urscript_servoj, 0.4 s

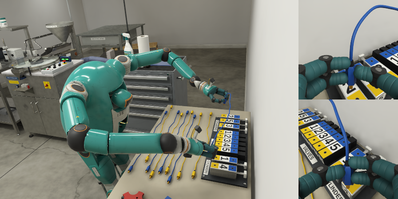R joints 73 69 -66 81 133 -28 34, 660 -210 136, 56 67 -48, 79 -62 6, 5, tips 0 -12 130, 12 8 131, -12 10 131. L joints 80 74 -88 94 130 13 50, 674 236 140, 84 -47 -26, -51 -86 -8, 4, tips 0 15 130, 12 -5 131, -12 -7 132. Torso joints 469. Base. Camera 762 -992 737, -37 82 -43, 92 37 -10
servoj([1.2813, 1.1994, -1.1540, 1.4079, 2.3138, -0.4949, 0.5972]) # right
rq_move(246) # right
set_thumb([0.000, -0.012, 0.130]) # right
set_index([0.012, 0.008, 0.131]) # right
set_middle([-0.012, 0.010, 0.131]) # right
servoj([1.4006, 1.2829, -1.5309, 1.6393, 2.2618, 0.2305, 0.8641]) # left
rq_move(246) # left
set_thumb([0.000, 0.015, 0.130]) # left
set_index([0.012, -0.005, 0.131]) # left
set_middle([-0.012, -0.007, 0.132]) # left
set_torso([0.469])
set_base([0.000, 0.000, 0.0000])

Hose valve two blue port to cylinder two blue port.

servoj([1.1446, 1.0170, -1.1102, 1.5233, 2.2566, 0.0426, 0.4960]) # right
rq_move(255) # right
set_thumb([0.000, 0.010, 0.113]) # right
set_index([0.012, -0.011, 0.118]) # right
set_middle([-0.012, -0.010, 0.118]) # right
servoj([1.4477, 1.2171, -1.6422, 1.6384, 2.4427, 0.4692, 0.7637]) # left
rq_move(255) # left
set_thumb([0.000, -0.008, 0.113]) # left
set_index([0.012, 0.013, 0.118]) # left
set_middle([-0.012, 0.014, 0.118]) # left
set_base([0.000, 0.000, 0.0001])
